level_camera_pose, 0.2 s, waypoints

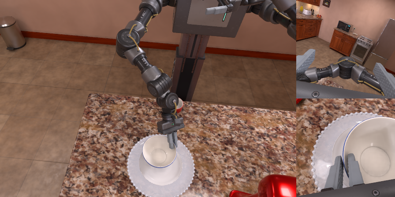R 149 840 430, 18 77 -61, -88 -16 -45, 11. L 214 347 756, -97 7 -23, -24 -12 96, 110. Camera 956, 3 77 64, 100 -4 0
R537710357518577439412484455011 L554587439403507477476488596110

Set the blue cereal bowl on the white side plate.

R540714354519577439413483453001 L553587439403507477476488596110
